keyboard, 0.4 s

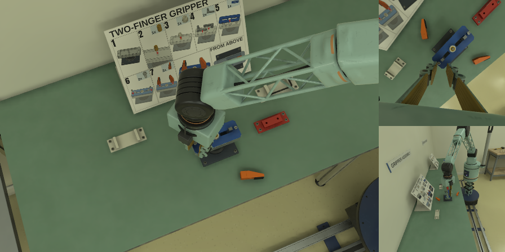R 11 1140 394, 1 100 -1, 85 -1 -53, 33. Base. Camera 1244, -1 93 37, 100 1 0

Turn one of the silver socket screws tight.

> d5 w23 x1
